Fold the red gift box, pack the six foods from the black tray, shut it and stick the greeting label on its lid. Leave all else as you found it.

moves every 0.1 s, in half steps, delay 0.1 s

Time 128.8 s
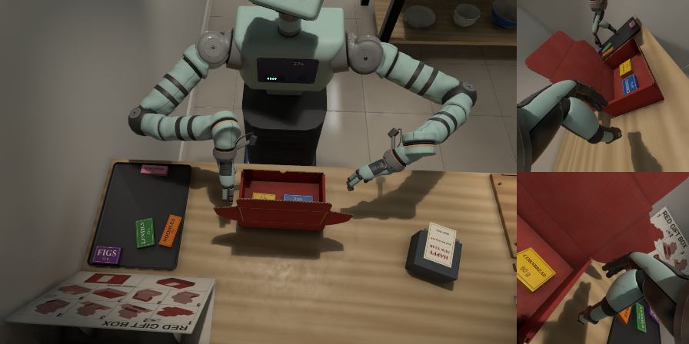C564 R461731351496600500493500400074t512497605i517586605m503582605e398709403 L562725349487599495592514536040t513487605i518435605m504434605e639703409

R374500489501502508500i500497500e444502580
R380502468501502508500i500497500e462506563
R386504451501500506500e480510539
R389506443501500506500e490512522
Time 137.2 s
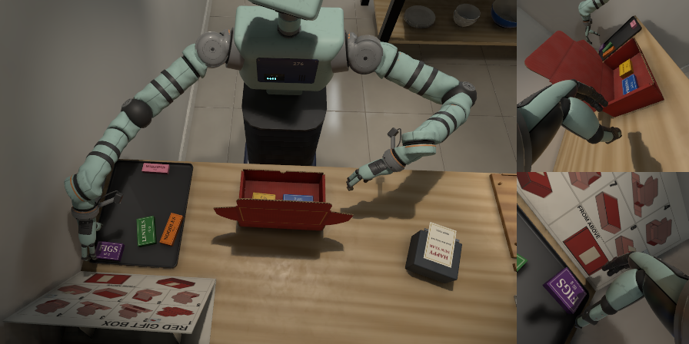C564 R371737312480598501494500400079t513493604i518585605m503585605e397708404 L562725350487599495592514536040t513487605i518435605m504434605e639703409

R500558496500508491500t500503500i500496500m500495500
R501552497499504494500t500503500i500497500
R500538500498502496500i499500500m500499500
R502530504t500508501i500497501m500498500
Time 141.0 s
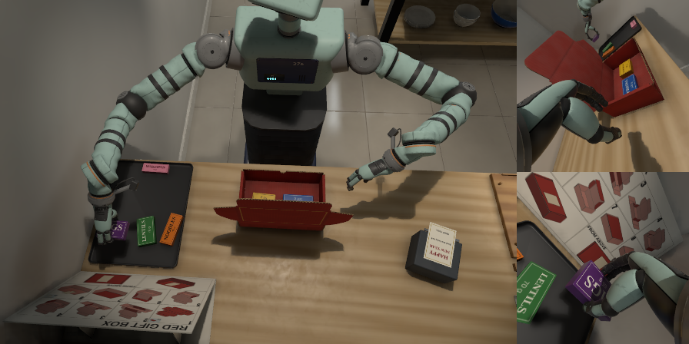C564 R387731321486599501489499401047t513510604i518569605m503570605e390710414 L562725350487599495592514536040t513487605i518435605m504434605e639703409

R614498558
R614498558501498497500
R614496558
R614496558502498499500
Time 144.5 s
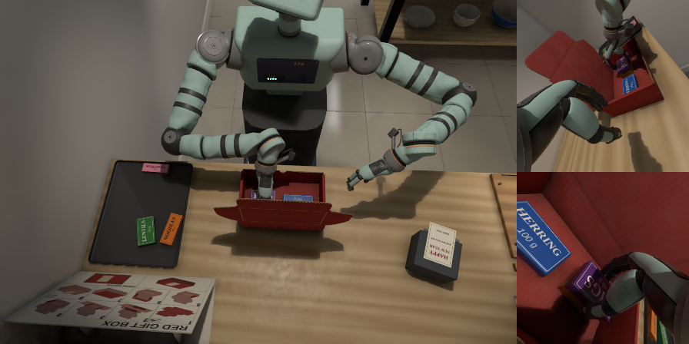C564 R492746349486599501492500400051t513507605i518571605m503572606e427713384 L562725349487599495592514536040t513487605i518435605m504434605e639703409

R460408505500514500500t500492500i500507500m500507500
R425430505499526498500t500488500i500512500m500512500
R400460508498536496500t500485499i500514499m500515500
R385484508498542496500t500489499i500511499
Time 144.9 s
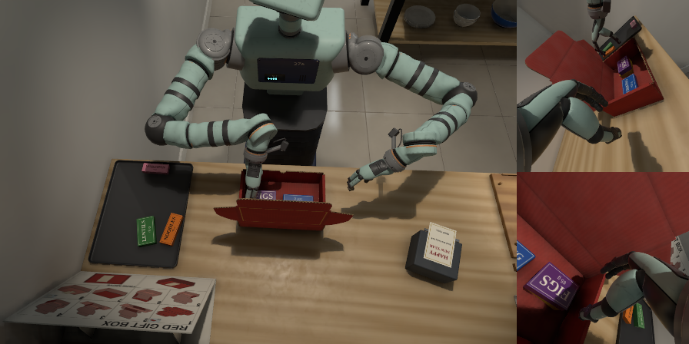C564 R481732350487599501479499402070t513498605i518581606m503581606e420699384 L562725349487599495592514536040t513487605i518435605m504434605e639703409

R379496508497544497500
R378498507497546497500
R380500501498546496500
R382502492498546496500
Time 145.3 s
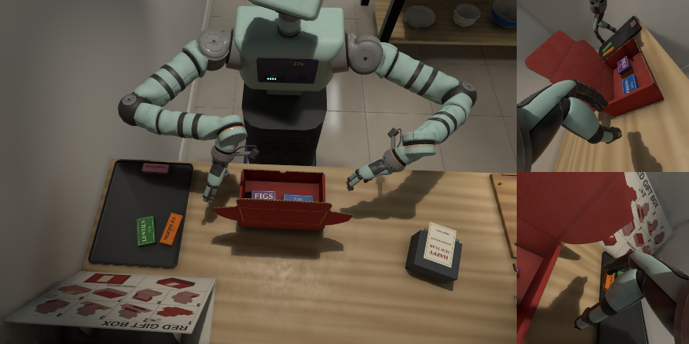C564 R452731351492600503444498417081t513490603i518587605m503589606e400690398 L562725350487599495592514536040t513487605i518435605m504434605e639703409

R385506473497546497500
R389508458497544499500e477510528
R394510449497544499500e489516514
R396510448497544497500e494516507
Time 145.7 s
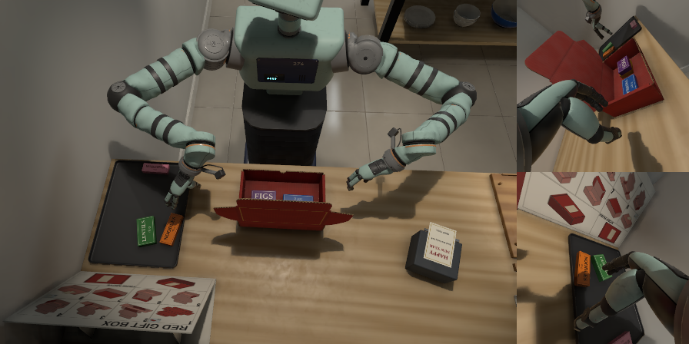C564 R431733343495600504422499437081t513490603i518587605m503589606e394689405 L562725350487599495592514536040t513487605i518435605m504434605e639703409

R394508449495544498500
R394510449495544498500
R394510449495544498500
R402508452496540500500
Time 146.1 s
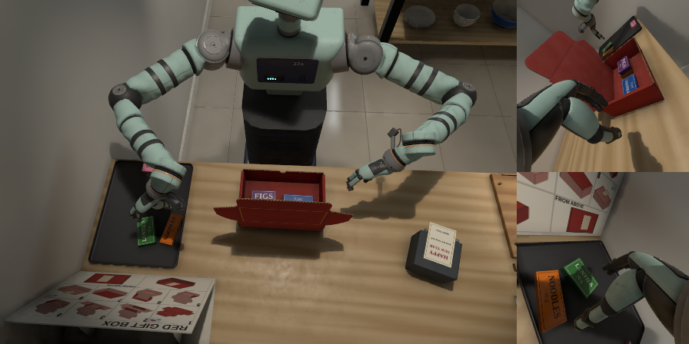C564 R405736330500600502404501471081t513490603i518587605m503589606e395693404 L562725350487599495592514536040t513487605i518435605m504434605e639703409

R441504472496524502500
R481500493496508502500
hold
hold
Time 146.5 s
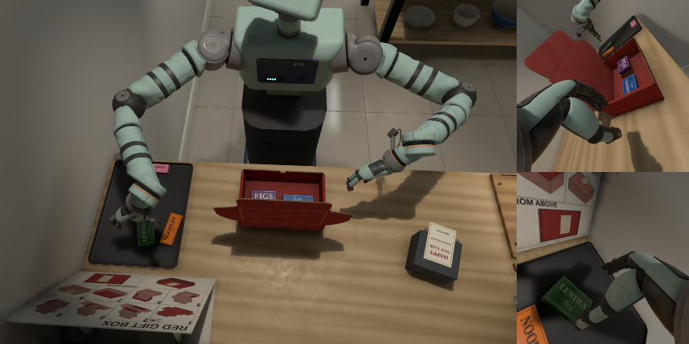C564 R397737326500600501402500482081t513490603i518588605m503589606e396694402 L562725349487599495592514536040t513487605i518435605m504434605e639703409

hold
hold
R502498499
hold
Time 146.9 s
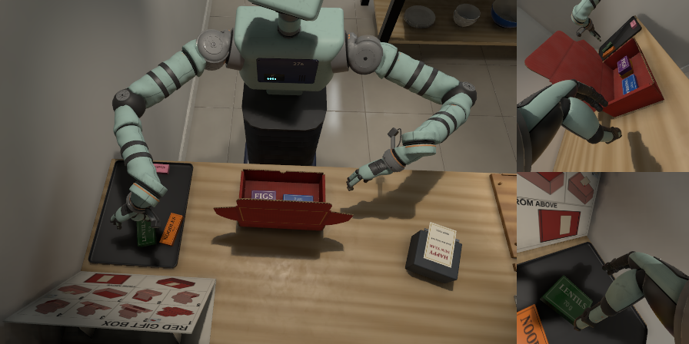C564 R397737326500600500402500482081t513490603i518588605m503589606e397694402 L562725349487599495592514536040t513487605i518435605m504434605e639703409

R503498501
hold
hold
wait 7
R502532504500504500500t499508501i500496500m500496499
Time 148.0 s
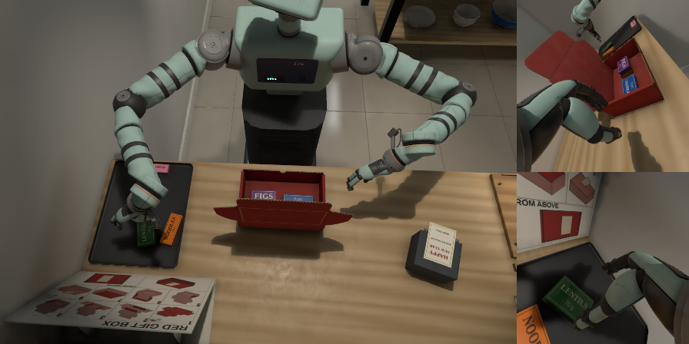C564 R397737325500600500402500482081t513490603i518588605m503589606e397694402 L562725349487599495592514536040t513487605i518435605m504434605e639703409

R502568505500506500500t499509501i500495500
R502570504500504500500t500508501i500496500m500495500
R501558502498504501500t500506500i500500499m500494500
R500548504498502501500t500505500i500503498m500494500
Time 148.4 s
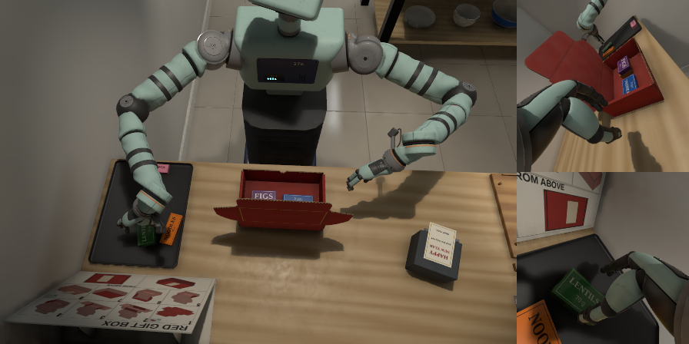C564 R398750326500600501401500485071t513499605i518579607m503584605e398701401 L562725349487599495592514536040t513487605i518435605m504434605e639703409

R500540504t500505500i500503498m500495500
R501522502t500505500i500508498m500494500
Rt500505500m500495500
Rt500505500m500495500
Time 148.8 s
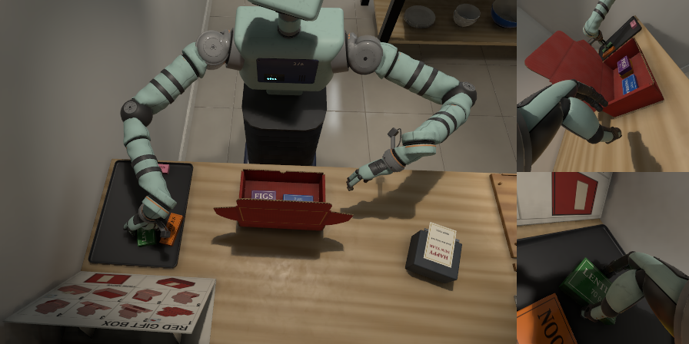C564 R398758326500600500401500485063t513504604i517582606m503577605e399704401 L562725350487599495592514536040t513487605i518435605m504434605e639703409

Rt500499500m500495500
Rm500495500
Rt500499500m500500501
Rt500509500i500496501m500499500
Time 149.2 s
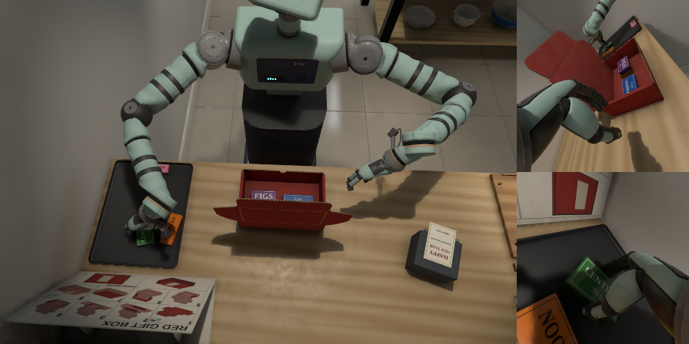C564 R398758326500600500401500485062t513505604i518587605m503572605e399704401 L562725349487599495592514536040t513487605i518435605m504434605e639703409

Rt501517499i500491502m500497499
Rt501521498i500488503m500494499
Rt501516498i500491502m500492499
Rt500515498i500492501m501486499
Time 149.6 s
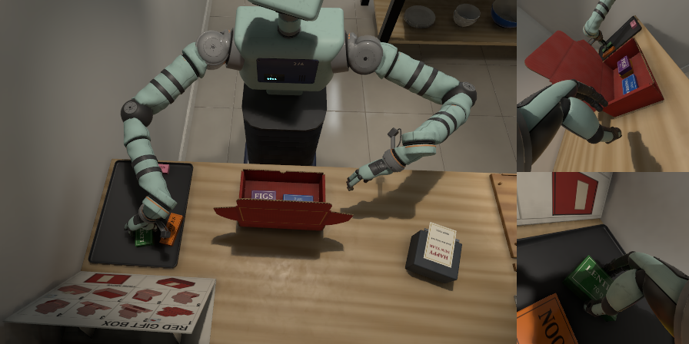C564 R398758326500600500401500485052t514512605i517579607m503575605e399704401 L562725349487599495592514536040t513487605i518435605m504434605e639703409

Rt500515497m501486498
hold
Rt499516497i500496500
R500496504
hold
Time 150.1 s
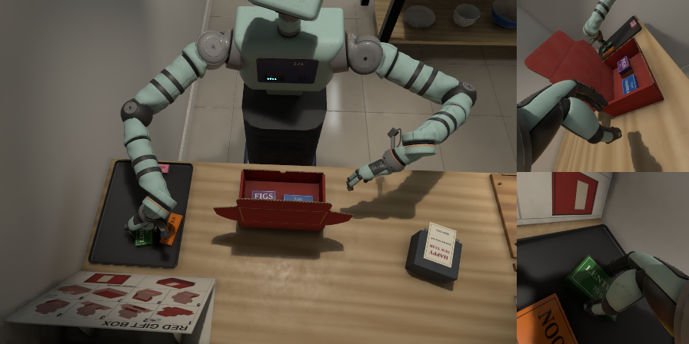C564 R398758326500600500401500485050t514511604i518575608m503574605e399704401 L562725349487599495592514536040t513487605i518435605m504434605e639703409

hold
hold
R501440502
R503388503
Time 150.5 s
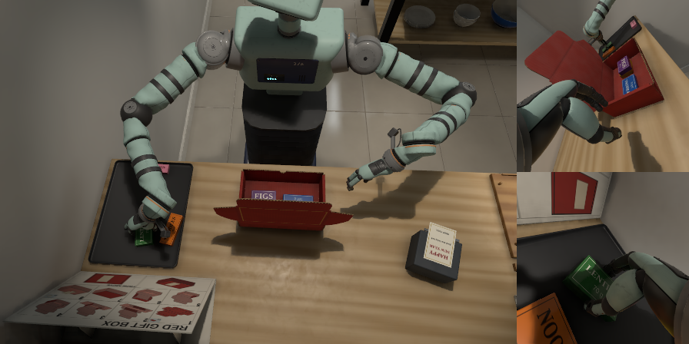C564 R398756326500600500401500485050t513512604i518575607m503574605e399704401 L562725349487599495592514536040t513487605i518435605m504434605e639703409

R518376511500496500500
R536388521500488500500
R569428537502476499500
R598470552502466499500
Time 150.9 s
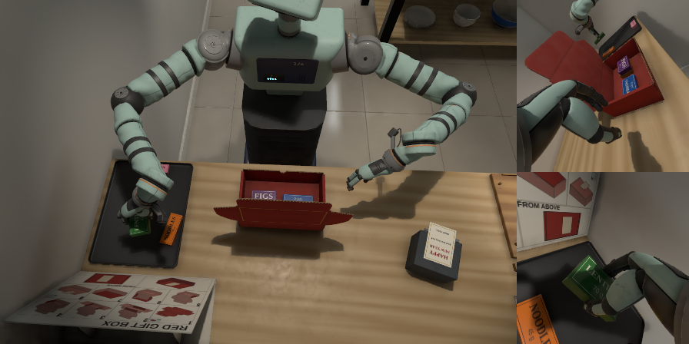C564 R406731330500600499403500476050t513512604i518575607m503574605e395691404 L562725350487599495592514536040t513487605i518435605m504434605e639703409

R610490560502462499500
R614496563502462499500
R613498561502462499500
R615498560502462499500
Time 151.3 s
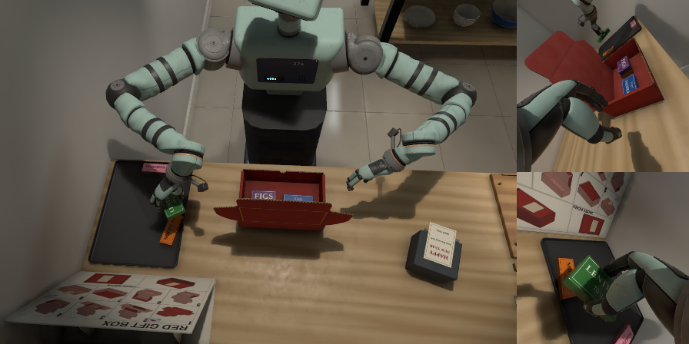C564 R431731343499600499414499449050t513512604i518575607m503574605e394687405 L562725350487599495592514536040t513487605i518435605m504434605e639703409

R619498550504462498500
R622496537504460498500
R625496519502460499500
R627496504502462499500
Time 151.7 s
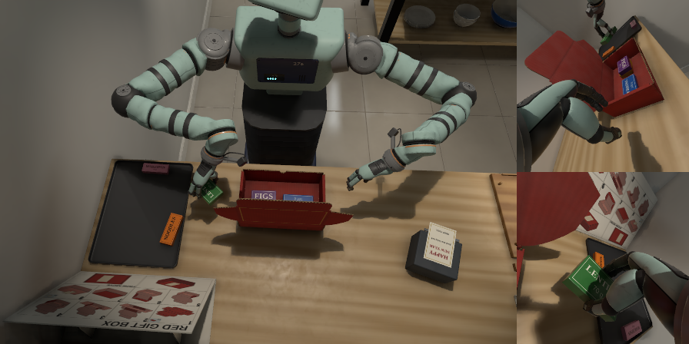C564 R454731351499600500430499428050t513512604i518575607m503574605e400686398 L562725350487599495592514536040t513487605i518435605m504434605e639703408

R628496497501462497500
R629496495501460497500
R627496495499460498500e587532450
R628496497499462498500e588540456
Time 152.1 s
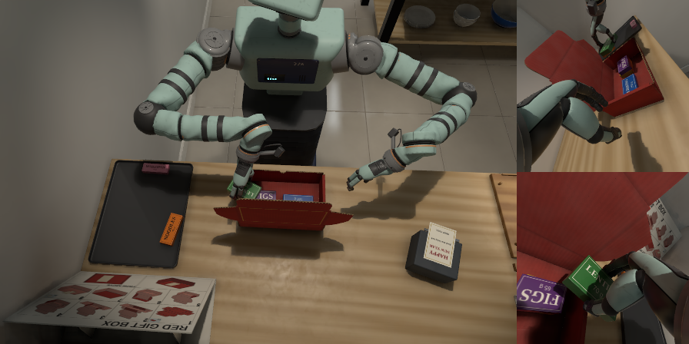C564 R482731349499600500454500411050t513512604i518575607m503574605e417687385 L562725349487599495592514536040t513487605i518435605m504434605e639703408

R626496498499462498500e594542464
R625500496499460498500e595548473
R617516498499462498500e589560484
R600542499499468498500
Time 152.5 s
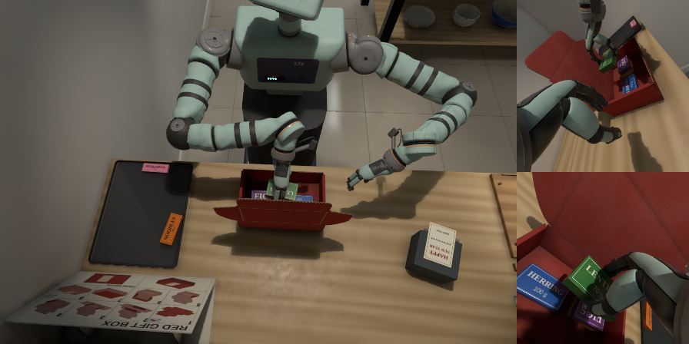C564 R509731348499600500481500402050t513512604i518575607m503574605e438695377 L562725349487599495592514536040t513487605i518435605m504434605e639703409

R561576499498480496500t498517497i500497500
R521600504
R502584505
R498552505
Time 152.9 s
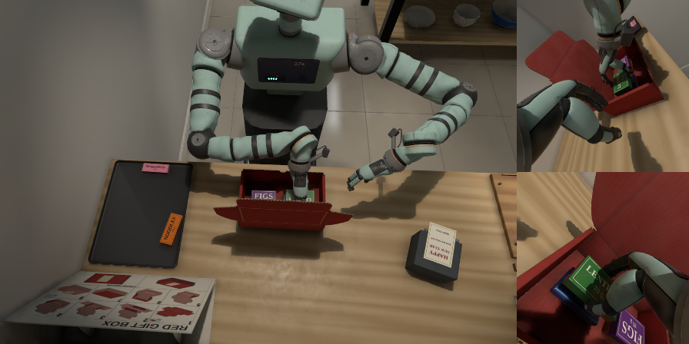C564 R521749348499600501493501400050t512512604i518575607m503574605e448711378 L562725349487599495592514536040t513487605i518435605m504434605e639703408

R499522503
hold
hold
hold
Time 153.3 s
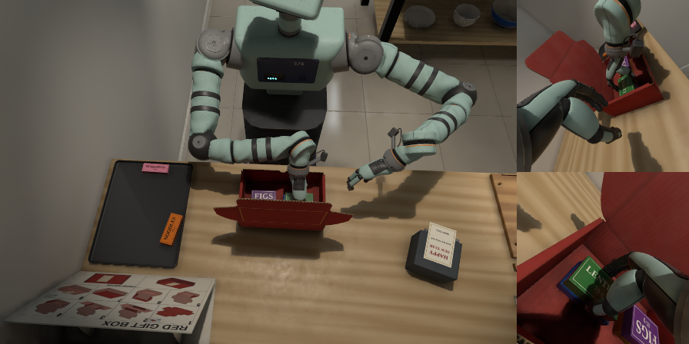C564 R521753348500600500493500400050t512512604i518575607m503574605e448715379 L562725350487599495592514536040t513487605i518435605m504434605e639703409

Rt500512498i500498500m501490499
R499496503t500504500i500499500m500497500
R499494503t500499500i500501500m500501500
R499482503t500499500i500502500m500501500
R497436503t500499500i500502500m500502500
R491394504500498500500t500498500i500503500m500502500
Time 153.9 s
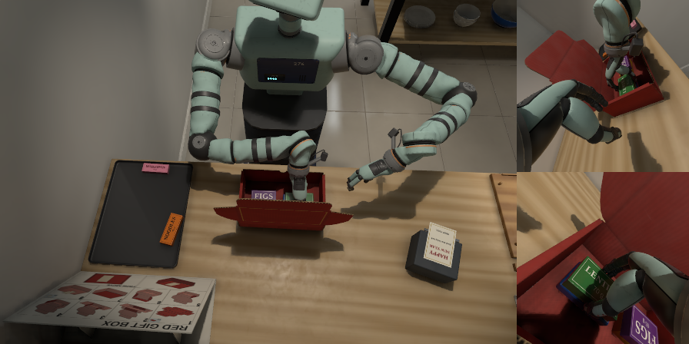C564 R521752347500600500493500400054t512510604i518576607m503576605e448714379 L562725349487599495592514536040t513487605i518435605m504434605e639703409

R459398505500486500500t500494500i500505500m500504500
R420422507501472502500t501491500i500506499m500502500e413482511
R390456508501462502500e384522535
R373486509502458499500e369544559
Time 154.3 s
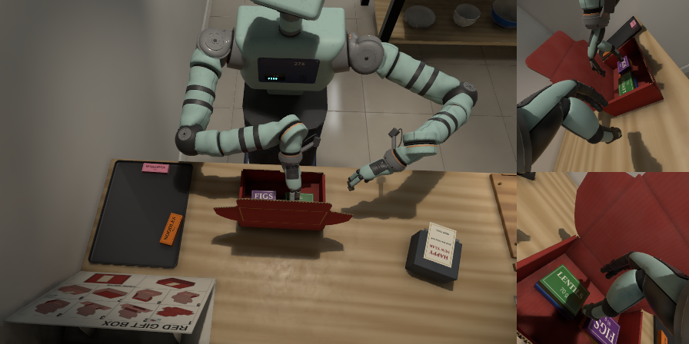C564 R512732348500600500504500400063t512505604i518582607m503579605e438705378 L562725350487599495592514536040t513487605i518435605m504434605e639703408

R366498510500456500500i500500499e368546577
R367500512501454502500i500500499e378540590
R369498511501454502500i500500499e393530599
R366498510501454502500i500499499e407520601
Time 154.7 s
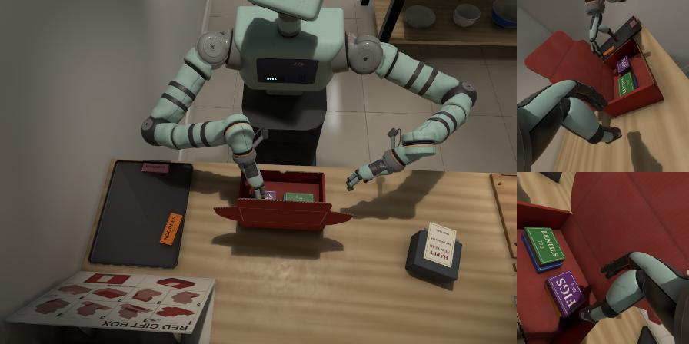C564 R484731350500600500537500407067t513500604i518580607m503579605e409714394 L562725349487599495592514536040t513487605i518435605m504434605e639703409

R366500510501454502500i500500498e423512598
R368500504500454500500e444506585
R372504483500454500500e470508555
R379510460501454502500i500501499e495506513
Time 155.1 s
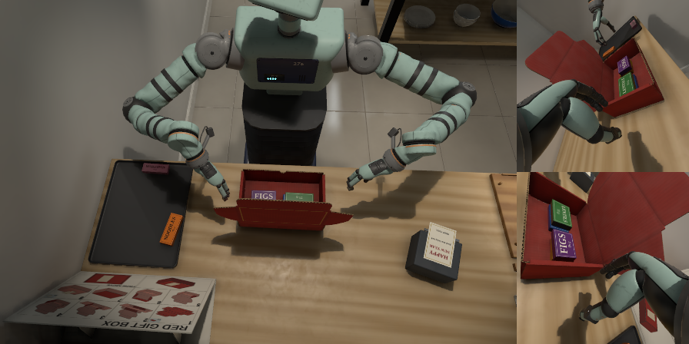C564 R455731351500600500567499426065t513500604i517578606m503579605e392717415 L562725350487599495592514536040t513487605i518435605m504434605e639703409

R389514438501454502500e515500474
R398516423501454502500e531492442
R400516418499454503500e545478420
R407516425499458503500
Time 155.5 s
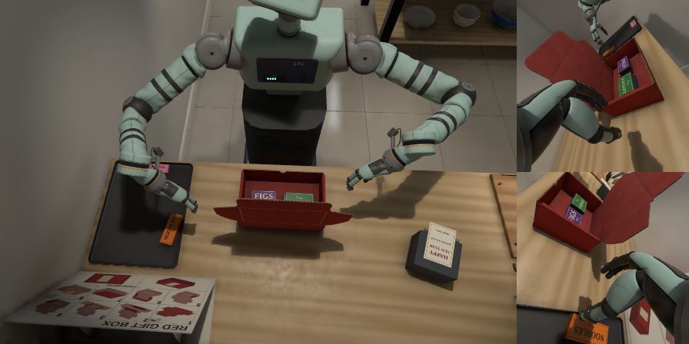C564 R430734338501600500589499454066t513500604i518579605m503579605e394717412 L562725349487599495592514536040t513487605i518435605m504434605e639703408

R445508457499474503500
R484500490
hold
hold
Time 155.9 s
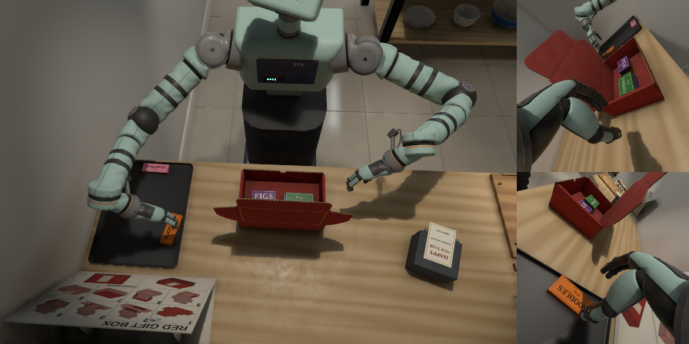C564 R417736327501600501596499473066t513500604i518579605m503579605e401711400 L562725349487599495592514536040t513487605i518435605m504434605e639703409

R503526501t500503500i500497500m500497500
R504554500t500505500i500495500m500495500
R507560501498502501500t500505500i500495500m500495500
R505554502t500505500i500495500m500495500
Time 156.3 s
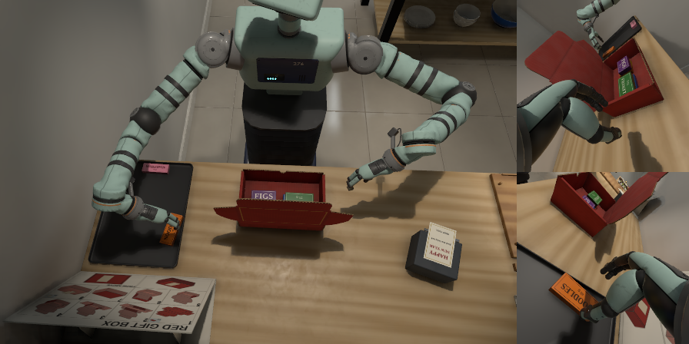C564 R418744327500600500596500472059t513503604i517575605m503575605e402717402 L562725349487599495592514536040t513487605i518435605m504434605e639703409

R503542503t500502500i500498500m500499500
R502532504t500508500i500495500m500497500
R502528504t500501500i500499500m500499500
R499526503t500508500i500494500m500496500
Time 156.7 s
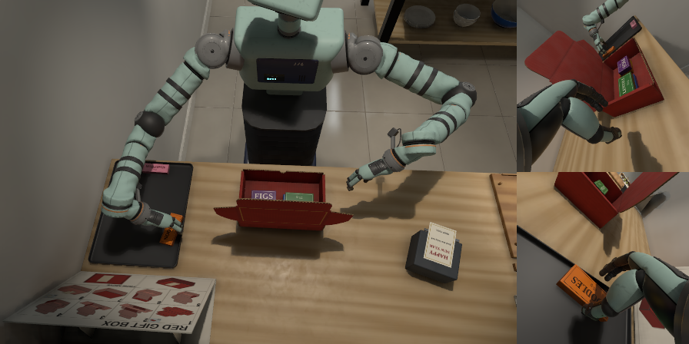C564 R419754327499600499596500472050t513509604i517571605m503572605e404721403 L562725350487599495592514536040t513487605i518435605m504434605e639703409

R495514502t500499500i501500500m500499500
R489502505m500499500
R485502507
R485502507i500498500
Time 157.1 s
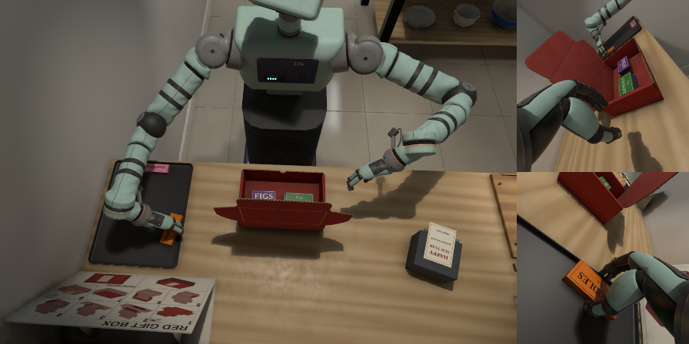C564 R418756327500600499596500472048t513510605i518572605m503570605e404722403 L562725350487599495592514536040t513487605i518435605m504434605e639703409

R490504507
R495502504
hold
hold
